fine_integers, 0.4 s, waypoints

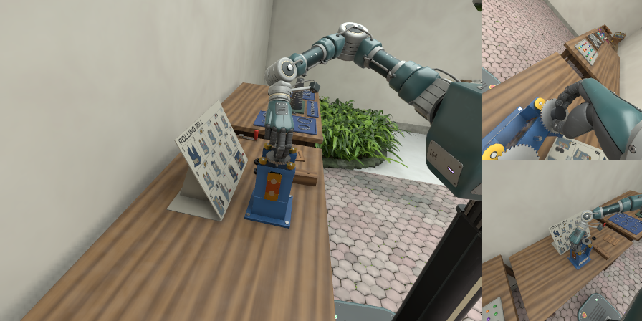R 478 -81 1015, 1 1 -100, -14 99 0, 26, tips 14 25 125, 24 65 126, 6 67 125, -10 43 56, -22 42 51. Base. Camera 534 618 1362, 7 -87 -49, -99 -12 8
47756,-8120,101456,-2147,31245,86,2576,1423,2514,12458,2395,6493,12566,627,6687,12513,-982,4309,5560,-2171,4166,5057,0,0,0

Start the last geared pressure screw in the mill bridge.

48084,-8068,101533,-13572,28290,94,3840,1436,2038,12459,2377,7216,12574,627,7350,12522,-982,4109,5960,-2124,3967,5413,-6,-2,0
